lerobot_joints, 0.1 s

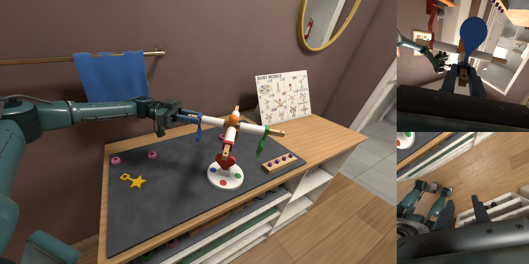R joints 135 60 -108 105 -64 101 15, 401 -286 1158, 7 5 -100, 50 -86 -1, 36. L joints 97 57 -111 81 11 66 75, 516 174 1092, 2 -100 -3, 100 2 0, 24. Torso joints 383. Base. Head 19 34. Camera 113 29 1330, 78 27 -56, 33 -94 0
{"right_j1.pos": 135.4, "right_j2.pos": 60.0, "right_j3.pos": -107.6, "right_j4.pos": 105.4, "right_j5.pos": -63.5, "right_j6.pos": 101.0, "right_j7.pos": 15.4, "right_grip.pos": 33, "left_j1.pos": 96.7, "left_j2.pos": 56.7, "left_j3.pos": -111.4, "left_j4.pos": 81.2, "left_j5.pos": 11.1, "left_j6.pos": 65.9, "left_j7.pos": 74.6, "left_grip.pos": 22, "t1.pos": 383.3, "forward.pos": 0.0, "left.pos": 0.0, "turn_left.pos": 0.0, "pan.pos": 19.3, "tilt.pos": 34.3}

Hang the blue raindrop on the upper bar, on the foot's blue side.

{"right_j1.pos": 135.4, "right_j2.pos": 60.0, "right_j3.pos": -107.6, "right_j4.pos": 105.4, "right_j5.pos": -63.5, "right_j6.pos": 101.0, "right_j7.pos": 15.4, "right_grip.pos": 33, "left_j1.pos": 96.6, "left_j2.pos": 56.1, "left_j3.pos": -111.0, "left_j4.pos": 82.0, "left_j5.pos": 11.3, "left_j6.pos": 64.5, "left_j7.pos": 74.4, "left_grip.pos": 1, "t1.pos": 383.3, "forward.pos": 0.1, "left.pos": -0.1, "turn_left.pos": 0.0, "pan.pos": 19.1, "tilt.pos": 34.3}
